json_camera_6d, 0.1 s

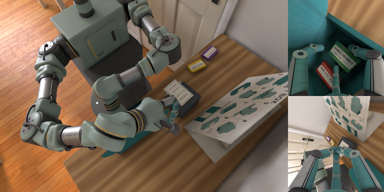R 94 27 557, 71 -22 66, -39 66 64, 0, tips 0 -7 146, 6 5 147, -7 5 146. L -83 160 784, 26 79 56, -97 24 11, 75, tips 0 44 146, 38 -22 146, -42 -24 146. Base. Camera 804, -7 -42 -90
{"right": {"position": [0.094, 0.027, 0.557], "rotation": [0.579, 0.721, -0.382, -0.393, 0.656, 0.644], "gripper": 0.000, "thumb": [0.000, -0.007, 0.146], "index": [0.006, 0.005, 0.147], "middle": [-0.007, 0.005, 0.146]}, "left": {"position": [-0.083, 0.160, 0.784], "rotation": [0.044, 0.565, -0.824, -0.965, 0.236, 0.110], "gripper": 0.075, "thumb": [0.000, 0.044, 0.146], "index": [0.038, -0.022, 0.146], "middle": [-0.042, -0.024, 0.146]}, "base": [0.000, 0.000, 0.000]}

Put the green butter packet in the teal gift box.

{"right": {"position": [0.094, 0.028, 0.557], "rotation": [0.578, 0.721, -0.381, -0.394, 0.656, 0.644], "gripper": 0.000, "thumb": [0.000, -0.003, 0.145], "index": [0.002, 0.002, 0.144], "middle": [-0.004, 0.003, 0.145]}, "left": {"position": [-0.084, 0.158, 0.780], "rotation": [0.045, 0.565, -0.824, -0.966, 0.236, 0.109], "gripper": 0.077, "thumb": [0.000, 0.045, 0.146], "index": [0.037, -0.022, 0.146], "middle": [-0.046, -0.025, 0.147]}, "base": [0.000, 0.000, 0.000]}
